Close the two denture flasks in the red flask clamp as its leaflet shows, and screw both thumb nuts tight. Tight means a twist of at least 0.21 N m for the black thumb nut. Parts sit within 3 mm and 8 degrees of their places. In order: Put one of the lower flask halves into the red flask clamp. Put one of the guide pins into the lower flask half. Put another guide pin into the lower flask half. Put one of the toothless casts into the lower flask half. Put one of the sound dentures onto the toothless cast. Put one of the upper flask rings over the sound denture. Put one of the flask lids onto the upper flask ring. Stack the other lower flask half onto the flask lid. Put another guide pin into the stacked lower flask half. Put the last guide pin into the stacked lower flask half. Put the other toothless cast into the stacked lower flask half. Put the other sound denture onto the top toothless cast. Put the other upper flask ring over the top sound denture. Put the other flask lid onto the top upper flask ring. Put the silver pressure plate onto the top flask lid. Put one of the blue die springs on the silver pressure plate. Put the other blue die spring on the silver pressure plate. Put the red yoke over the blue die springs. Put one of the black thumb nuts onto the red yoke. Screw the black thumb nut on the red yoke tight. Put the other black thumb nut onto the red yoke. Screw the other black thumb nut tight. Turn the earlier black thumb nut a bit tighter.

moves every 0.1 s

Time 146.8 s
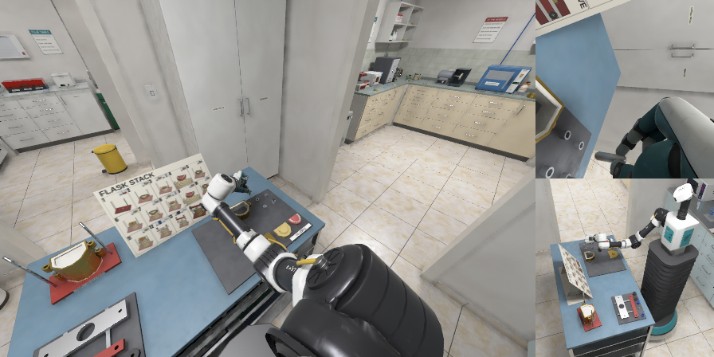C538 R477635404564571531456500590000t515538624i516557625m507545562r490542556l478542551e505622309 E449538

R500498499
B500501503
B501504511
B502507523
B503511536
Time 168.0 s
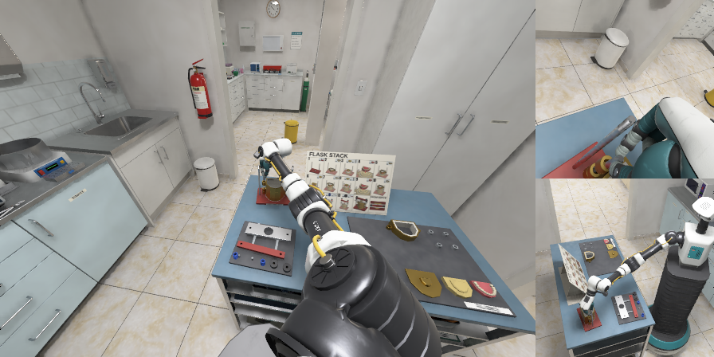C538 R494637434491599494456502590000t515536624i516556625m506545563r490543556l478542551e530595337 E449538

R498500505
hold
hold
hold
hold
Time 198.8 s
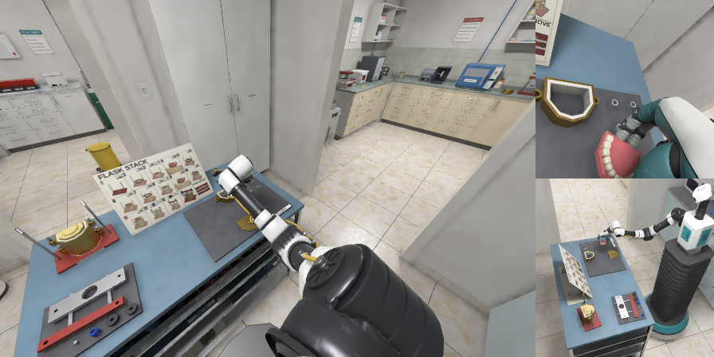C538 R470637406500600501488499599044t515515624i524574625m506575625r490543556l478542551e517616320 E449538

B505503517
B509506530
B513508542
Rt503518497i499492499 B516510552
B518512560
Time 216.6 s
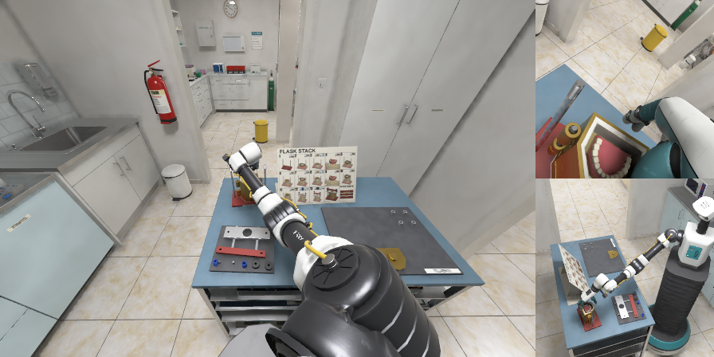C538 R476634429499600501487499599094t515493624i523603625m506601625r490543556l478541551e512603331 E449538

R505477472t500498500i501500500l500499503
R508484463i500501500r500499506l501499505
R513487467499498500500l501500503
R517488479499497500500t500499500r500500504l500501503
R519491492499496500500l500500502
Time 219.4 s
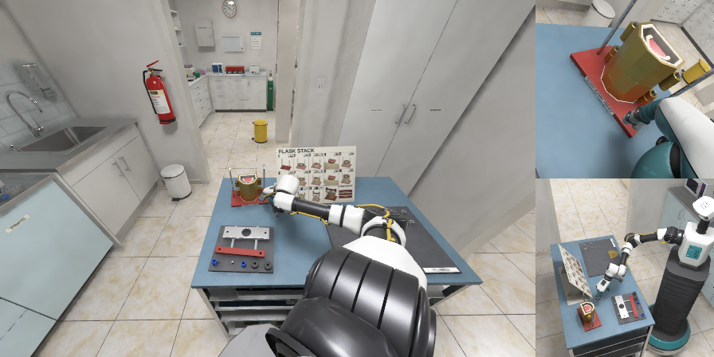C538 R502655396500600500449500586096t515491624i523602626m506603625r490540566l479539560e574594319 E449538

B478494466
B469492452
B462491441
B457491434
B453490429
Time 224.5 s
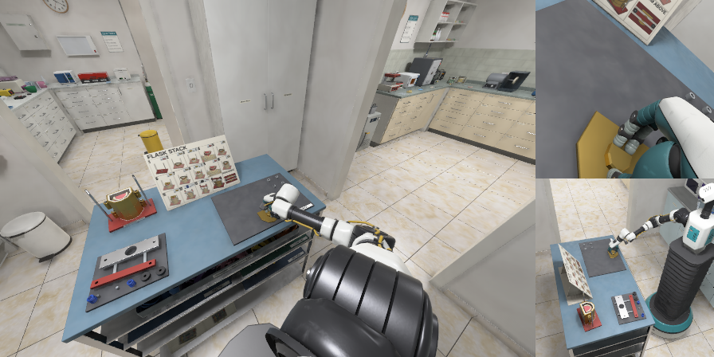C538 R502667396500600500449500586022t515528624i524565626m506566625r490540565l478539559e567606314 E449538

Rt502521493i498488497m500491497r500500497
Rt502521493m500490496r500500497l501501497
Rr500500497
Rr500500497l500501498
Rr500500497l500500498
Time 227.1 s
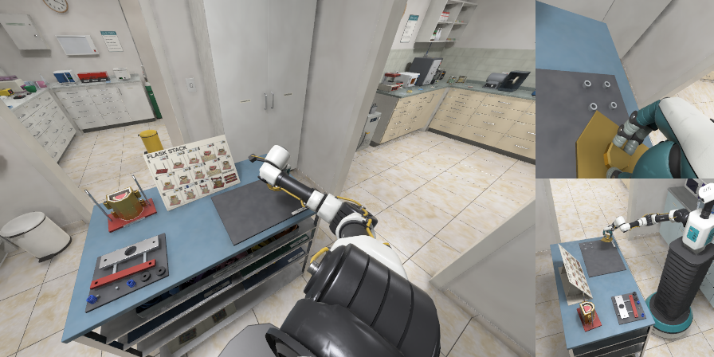C538 R511631412500600500522500598021t516529624i525565626m507565625r490543556l478542551e557599327 E449538

hold
hold
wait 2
B501499505
B503498515
B506497526
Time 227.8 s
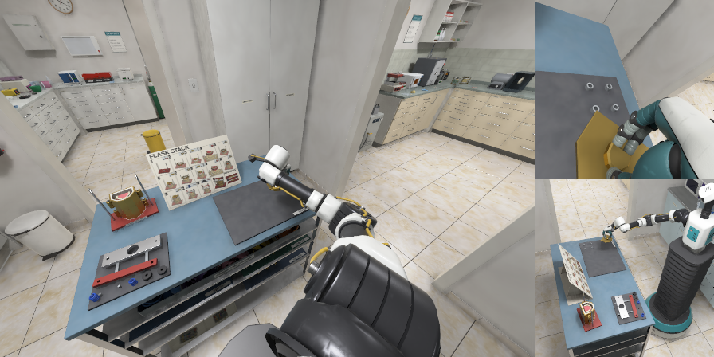C538 R510630412500600500522500598021t516529624i524565626m507564625r490543556l478542551e557599327 E449538

B509495536
B511494545
B512493554
B514493562
B516492568
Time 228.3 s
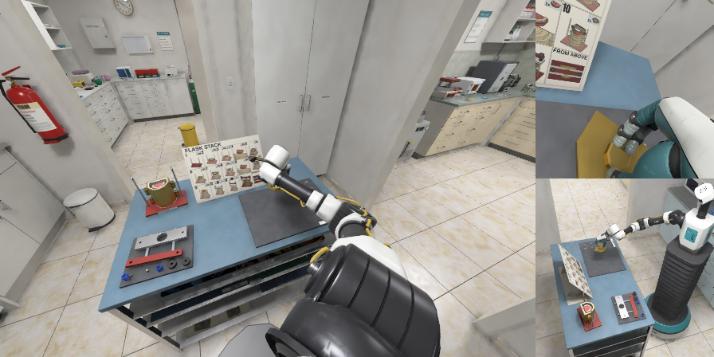C538 R511631412500600500522500598021t516529624i524565626m507564625r490543556l478542551e554599329 E449538

B517491573
B517491576
B518491578
B518491579
B518491579
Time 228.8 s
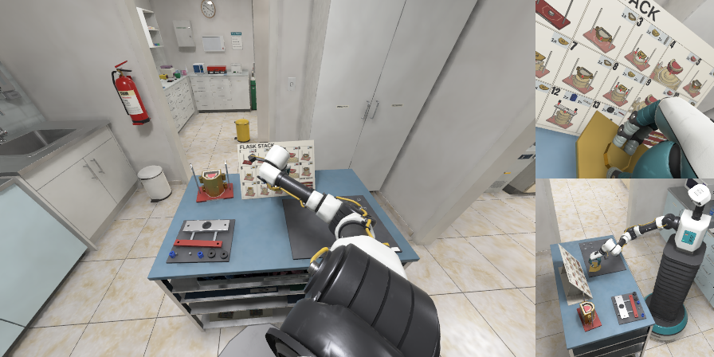C538 R510631412500600500522500598021t516529624i525565626m507564625r490543556l478542551e557599326 E449538

B517491575
R500497498 B517491572
B516492567
Rt501521493m499492497 B514493560
B512494553
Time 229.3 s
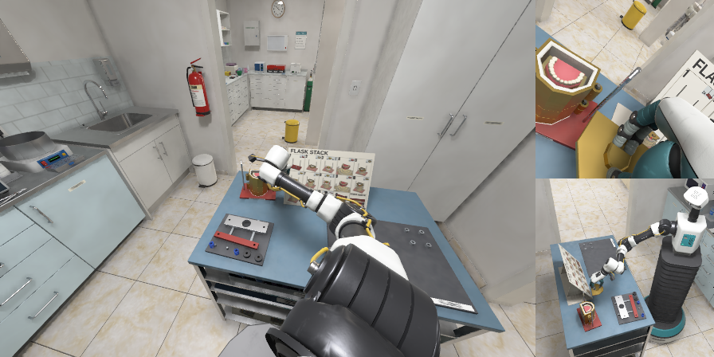C538 R511631412500600500522500598021t516529624i525565626m507564625r490543556l478542551e557599326 E449538

B509495543
B507496533
B505497522
B503498512
hold
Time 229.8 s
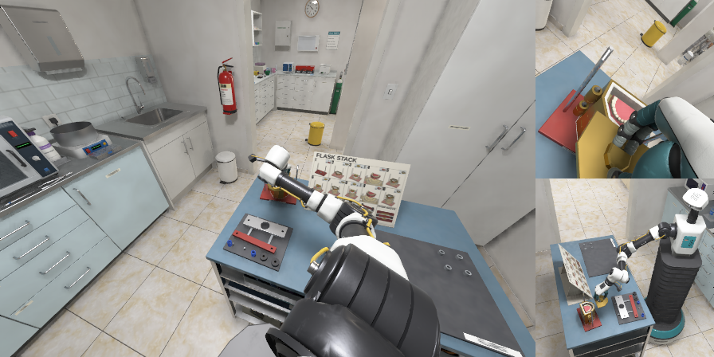C538 R511631412500600500522500598021t515529624i524565626m506565625r490543556l478542551e558599326 E449538

hold
hold
hold
hold
R503498513500499500500
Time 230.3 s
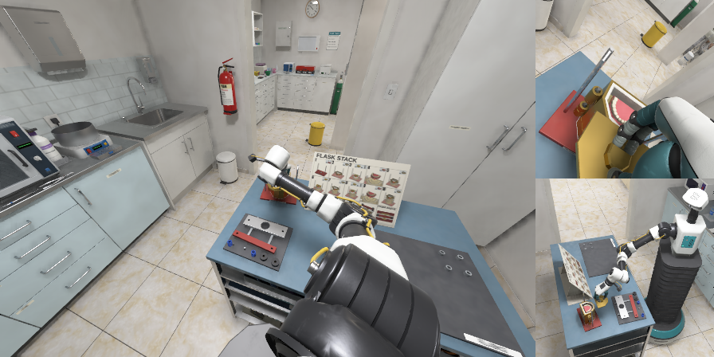C538 R511630412500600500522500598021t515529624i524565626m506565625r490543556l478542551e557599327 E449538

R507499528
R509500539500498501500
R510500543500498501500
R509499538500498500500
R507499530
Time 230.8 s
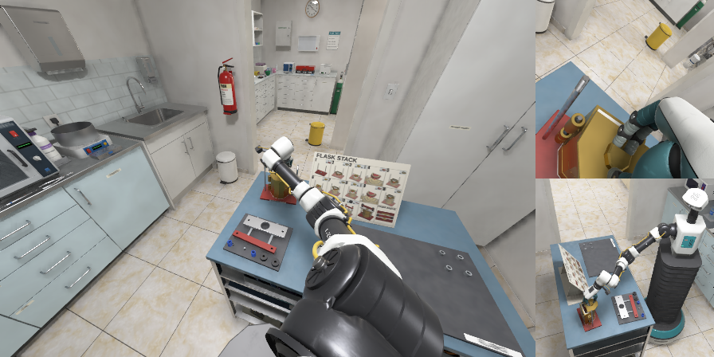C538 R516632431499600498519502598021t515529624i524565626m506565625r490543556l478542551e540599333 E449538

R504498516501499500500
hold
hold
hold
Rt503521493
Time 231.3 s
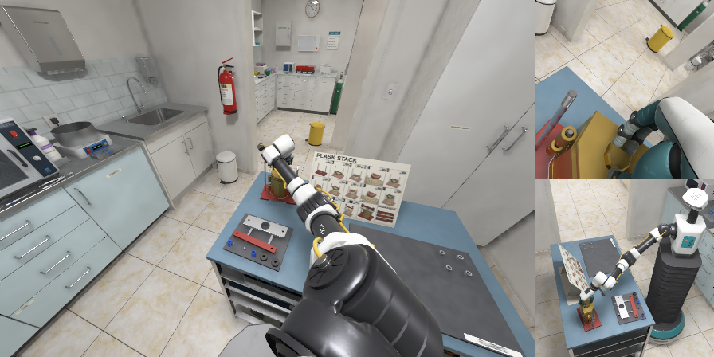C538 R517632436499600499518501598021t515529624i524565626m506565625r490543556l478542551e536597335 E449538

hold
R499496498
hold
R500496497
hold
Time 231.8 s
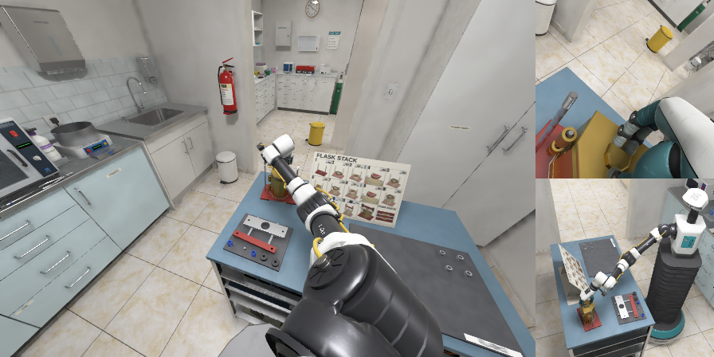C538 R516632436499600499518501598021t516529624i524565626m506565625r490543556l478542551e536597335 E449538

hold
hold
R501502498
R502506498500499499500
R501508498
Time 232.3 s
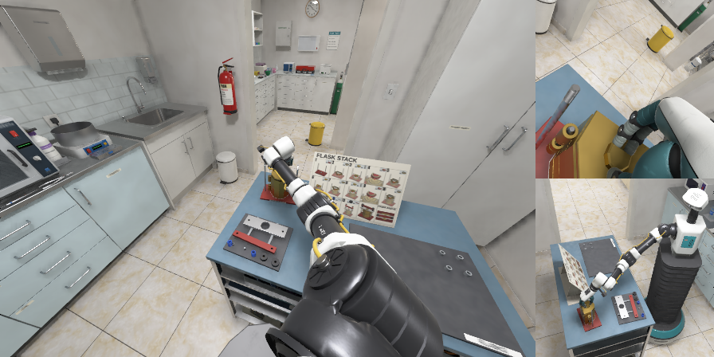C538 R517634436500600499517501599021t516529624i524565626m506565625r490543556l478542551e536598335 E449538

R500506498
R500502498
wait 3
R500499498t502516496i498491498m500494498
Rt501505499i499497499m500498499
Rt500499500i500501500m500501500
Rt500497500i500503500m500503500
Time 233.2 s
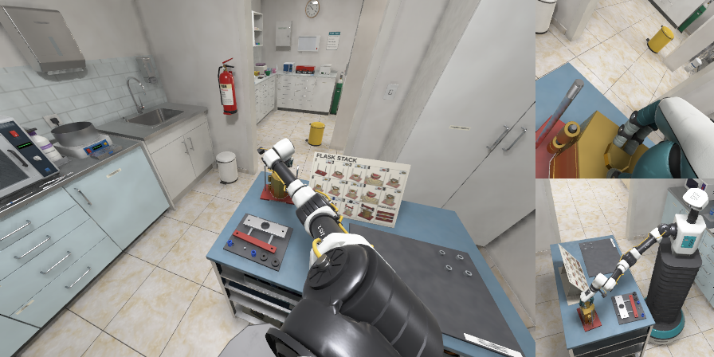C538 R517636436500600499517501599023t516528624i524565626m506566625r490543556l478542551e535598335 E449538

Rt500495500i500505500m500505500
Rt500484500i500516500m500517500r500498504l501498502
Rt500480500i500522500m500519501r500499503l500499503
Rt500485500i500526498m500514500r500498506l500498506
Ri499519498
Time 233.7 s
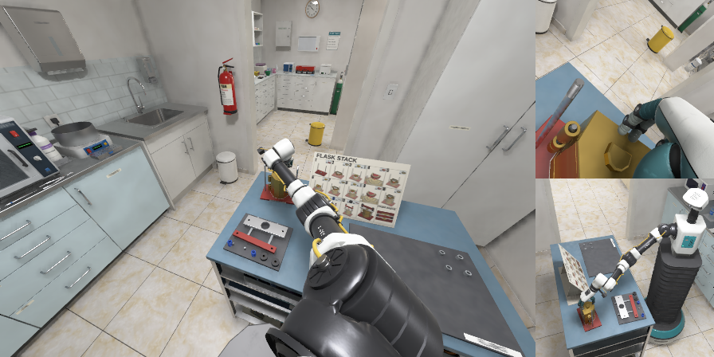C538 R517636436500600499517501599063t515508625i524588625m506585625r490542560l478540555e535598335 E449538

Ri499505499m500503500r500500504l500500503
Ri500494501m500503500r500500502l501500502
Ri500491501r500500502
R500497498m500503500r500500502
R500488497r500500502l500500501
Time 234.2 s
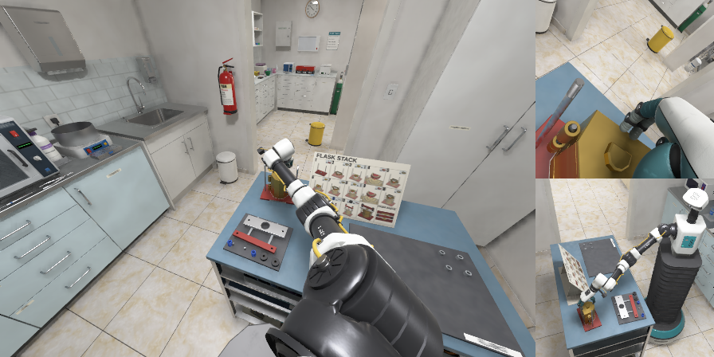C538 R517636436500600499517501599067t515506625i523588625m506588625r490541565l479539559e535598335 E449538

R499478495r500499501
R498476486m500499501r500499501
R495480474
R491489461500501500500m500499500
R488499453500502501500
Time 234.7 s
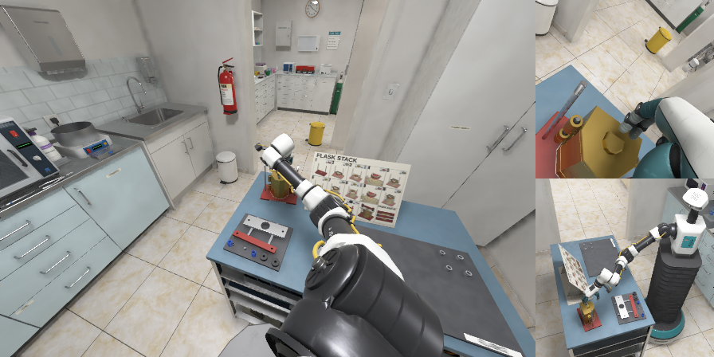C538 R515628426500600500518500598066t515506625i523587625m506588626r490540566l478539559e547598331 E449538

R486509451500503501500
R484516452499504500500
R483522453499505500500
R483524455499505500500
R483526457499506500500
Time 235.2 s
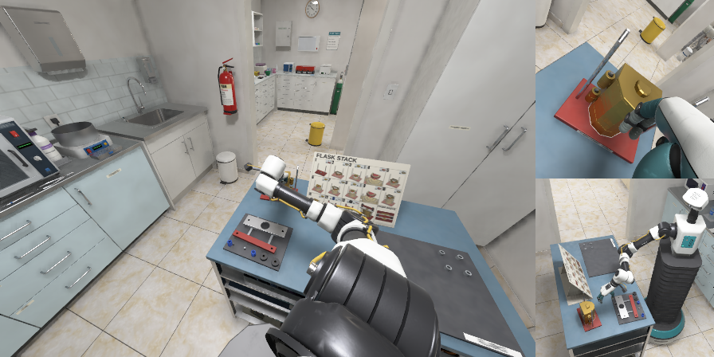C538 R507637401500600500525500597066t515506625i523587625m506588625r490540566l478539559e558604322 E449538

R482527457500506500500
R483527458500506500500
R484526460500505499500
R486522466499504499500
R489516475499503500500
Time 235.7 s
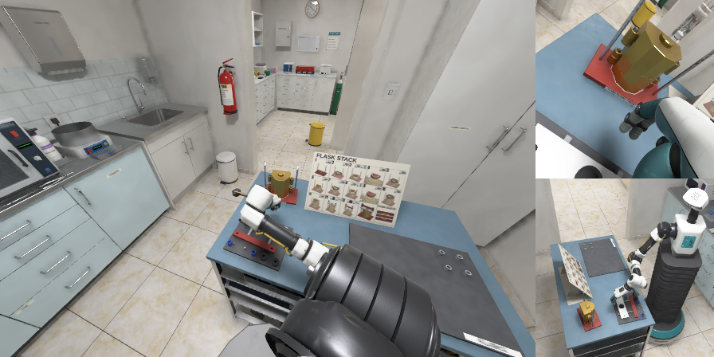C538 R498651380500600500535500594066t515506625i523587625m506588625r490540566l478539559e547624304 E449538

R494509486500502500500
hold
hold
hold
hold
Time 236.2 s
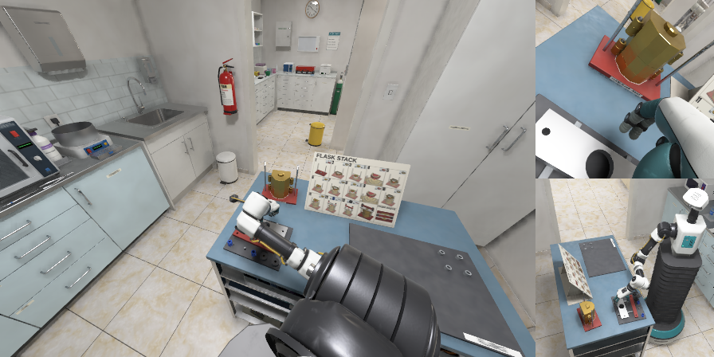C538 R497654377500600500537500593066t515506625i523587625m506588625r490540566l478539559e545627300 E449538

hold
hold
R499499500
hold
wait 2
R499514499
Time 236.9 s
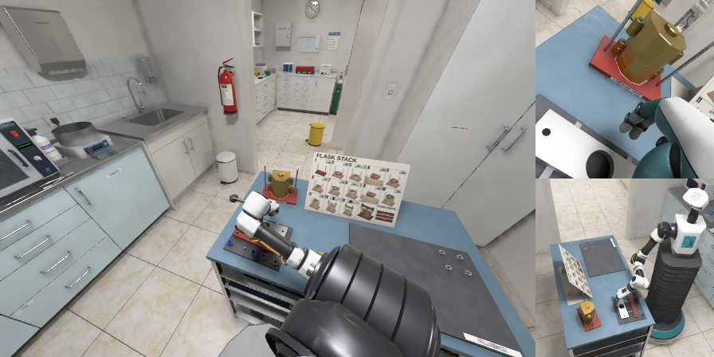C538 R497654377500600500537500593066t515506625i523587625m506588625r490540566l478539559e545627300 E449538

R499529500
R499531500
R499522499
R500511499
hold
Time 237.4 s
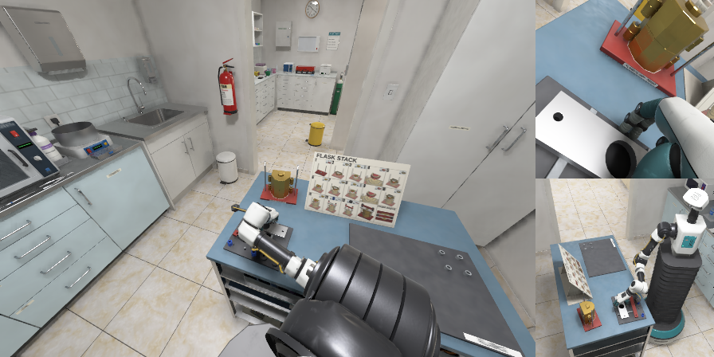C538 R497667377500600500537500593066t515506625i523587625m506588625r490540566l478539559e543629295 E449538

hold
R499498499
Rt500504500i500494500m500495500
hold
Rt499504500i500494500m500495500
Rt499504500i500495500m500495500
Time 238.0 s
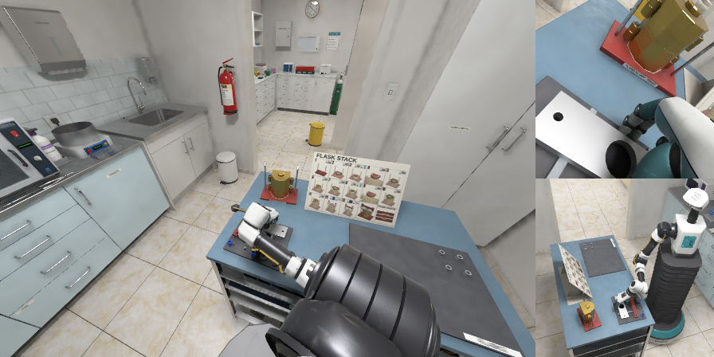C538 R497667377500600500537500593057t515510625i523581625m506582625r490540566l478539559e543629295 E449538

Rt500504500i500495500m500495500
Rt500504500i500501500m500495500
Rt500505500i500498500m500498500
Rt501517498i500491499m500493498r500500498l501500498
Rt502529494i499485498m499487496r500500497
Rt503532493i499485498m499485496r500500497l501500497
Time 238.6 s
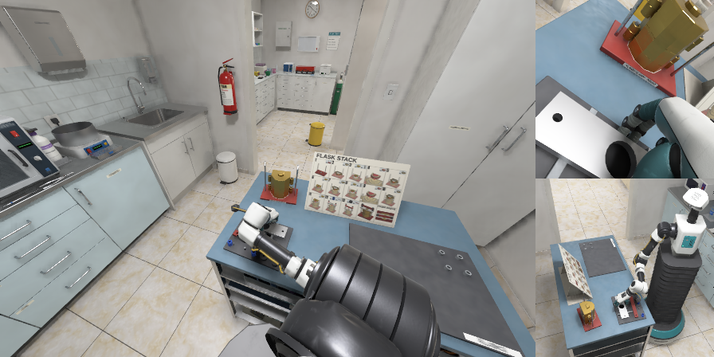C538 R497667377500600500537500593051t515514624i524579625m506579625r490540564l479539558e543629295 E449538

Rt503533492i498483497m499483495r500500497
Rr500500497l501500498
Ri499482497m500483496r500500497l500500498
Rr500500497l500500498
R500496500
R500484503t502532492r500501497l500501498
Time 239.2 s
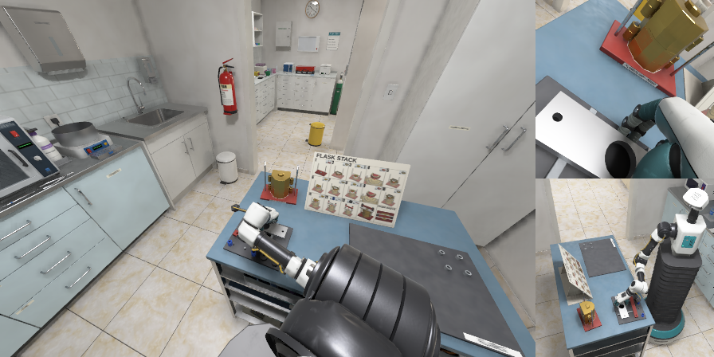C538 R497667377500600500537500593050t515514625i524579625m507579625r490540560l479539554e543629296 E449538

R502470509
R506460519500498500500
R510457527500497500500t502533492i498483497r500501499l500501498
R512456534500497500500
R512458537500496500500
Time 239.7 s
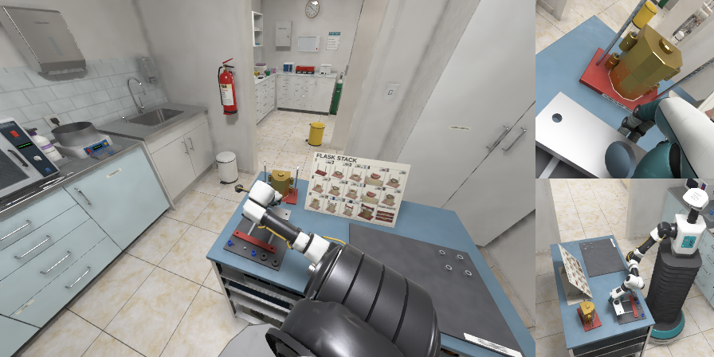C538 R501648389500600500534500594050t515513625i524578625m507578625r490541557l478541551e550618311 E449538

R513460538500496500500r499501499l500501500
R513460539500496500500
R513460539501496500500
R513461538501497500500
R514460538500497500500
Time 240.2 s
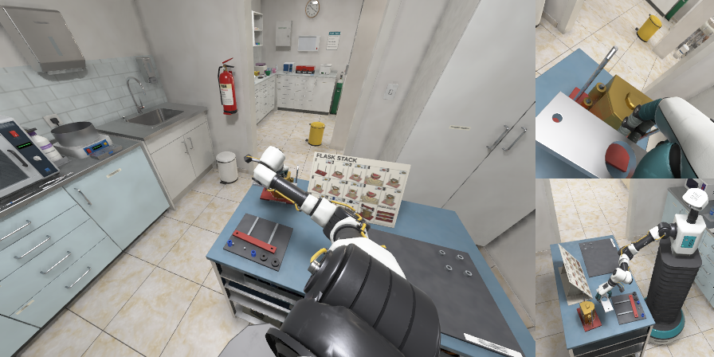C538 R508630408500600500527500596050t515513625i524578625m507578625r490542556l478542551e553601327 E449538

R513461536500496500500
R511468530501497500500
R508475523501498500500
R504485511
R501493502
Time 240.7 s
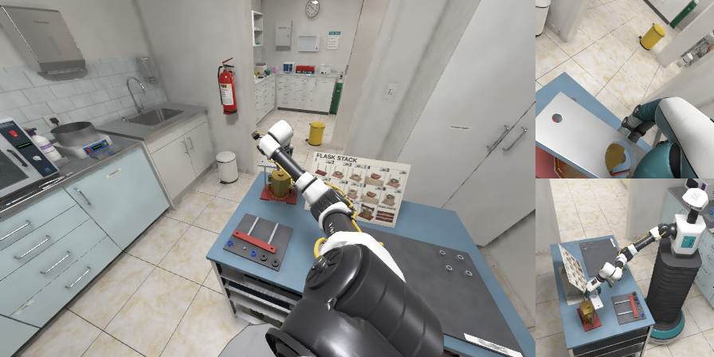C538 R514614425500600499522501598050t515513625i524578625m507578625r490542556l478542551e545594334 E449538

hold
R500497498501500500500
R500497500
R503499511501500500500
R506501522
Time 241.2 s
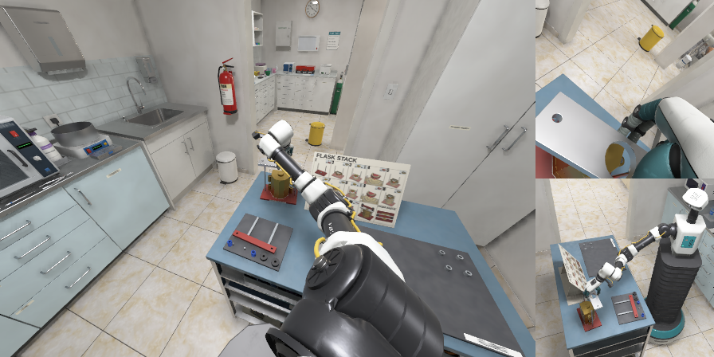C538 R514614428500600500522500598050t515513625i524578625m507578625r490542556l478542551e543594335 E449538

R506503524
R505505520501500499500
R503507510
R501507501
hold
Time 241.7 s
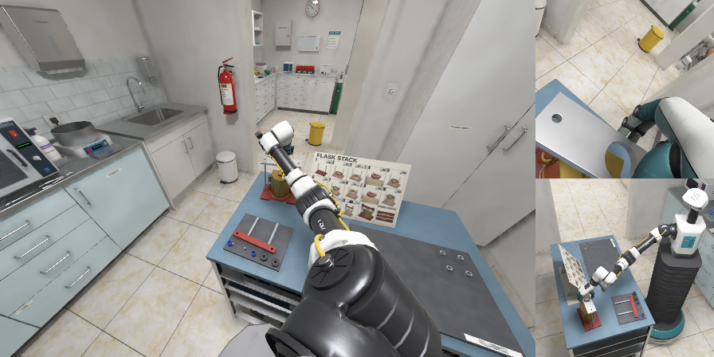C538 R516619436500600500522500598050t515513625i524578625m507578625r490542556l478542551e534593337 E449538

hold
R500497498
hold
hold
hold
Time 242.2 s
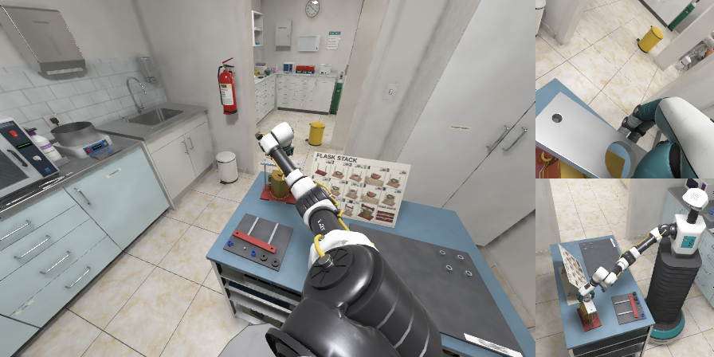C538 R516619436500600501522499598050t515513625i524578625m507578625r490542556l478542551e534594337 E449538

R501496497
hold
Rt504533492r500501499
hold
hold
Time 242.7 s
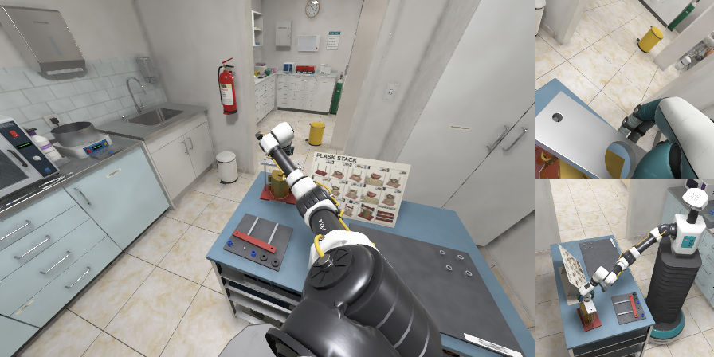C538 R517619436500600501522499598050t516513625i524578625m507578625r490543556l478542551e535594337 E449538

R500504498
R500512497
R501518497
R501520498
R500522498
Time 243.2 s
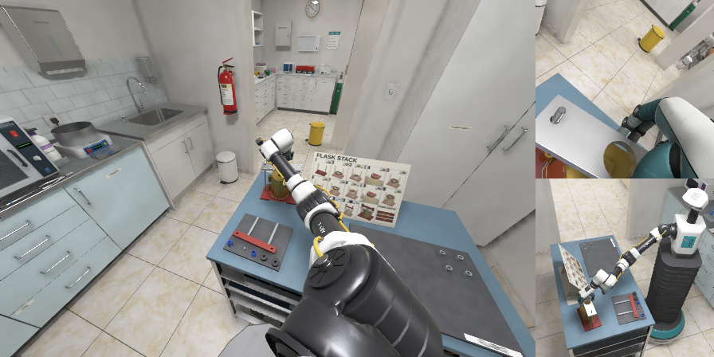C538 R517625436500600501522499598050t516513625i524578625m507578625r490543556l478542551e535596336 E449538

R500522498
R501517498
R500513497
R500506497
hold
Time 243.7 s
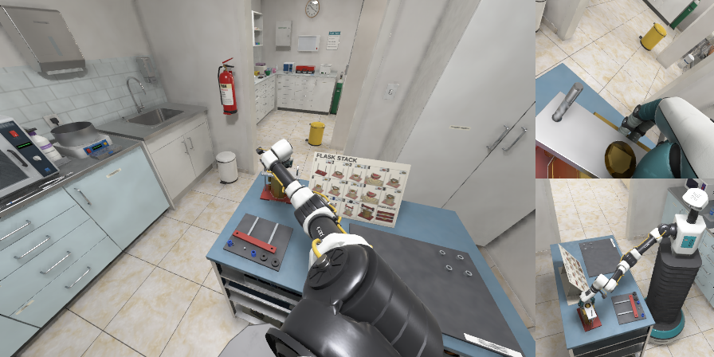C538 R517636436500600501522499598050t516514625i524579625m507579626r490543556l478542551e534599334 E449538

hold
R500500498t501525495i499487498m499487496
Rt500509499i500496499m500496499
Rt500499500i500501500m500501500
Rt500497500i500503500m500503500
Rt500495500i500505500m500505500
